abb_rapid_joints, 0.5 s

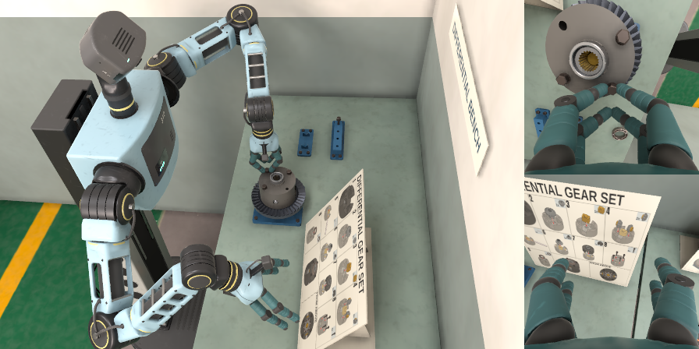R joints 1 44 25 133 -121 90 -86, 469 -341 260, 69 19 -70, 27 -96 0, 112, tips 18 -66 131, 19 65 131, -19 65 132, -19 -66 131. L joints 104 49 -112 129 -90 75 -91, 357 140 137, 1 0 -100, -98 -18 -1, 8, tips 19 13 130, 19 -12 131, -19 -6 128, -19 6 128. Torso joints 726. Base. Camera 576 -836 1223, -16 64 -75, 99 14 -8
T_ROB_R: MoveAbsJ [1.0,44.1,25.3,132.7,-120.8,90.3,-86.3], vmax, fine, tool0;
T_ROB_R: g_MoveTo 111.7;
T_ROB_R: Set_thumb [18.5,-65.5,131.2];
T_ROB_R: Set_index [18.6,65.5,131.0];
T_ROB_R: Set_middle [-18.6,65.3,131.6];
T_ROB_R: Set_ring [-18.6,-65.8,131.2];
T_ROB_L: MoveAbsJ [104.2,48.6,-111.9,129.1,-90.1,75.4,-90.9], vmax, fine, tool0;
T_ROB_L: g_MoveTo 8.1;
T_ROB_L: Set_thumb [19.0,12.5,130.2];
T_ROB_L: Set_index [18.6,-11.7,130.8];
T_ROB_L: Set_middle [-18.6,-6.1,127.9];
T_ROB_L: Set_ring [-18.6,6.1,128.0];
Set_torso [726.2];
Set_base [0.0,0.0,0.0];

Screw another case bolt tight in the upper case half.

T_ROB_R: MoveAbsJ [1.1,44.2,25.0,132.7,-120.8,90.3,-86.2], vmax, fine, tool0;
T_ROB_R: g_MoveTo 111.2;
T_ROB_R: Set_thumb [18.4,-65.7,131.2];
T_ROB_R: Set_index [18.6,65.2,130.9];
T_ROB_R: Set_middle [-18.6,65.2,131.5];
T_ROB_R: Set_ring [-18.6,-65.6,131.2];
T_ROB_L: MoveAbsJ [103.0,45.8,-110.7,124.2,-89.1,75.6,-162.4], vmax, fine, tool0;
T_ROB_L: g_MoveTo 0.0;
T_ROB_L: Set_thumb [18.6,4.2,127.1];
T_ROB_L: Set_index [18.6,1.1,125.5];
T_ROB_L: Set_middle [-18.6,-0.4,125.2];
T_ROB_L: Set_ring [-18.6,1.5,126.0];
Set_base [-0.1,0.2,0.0];
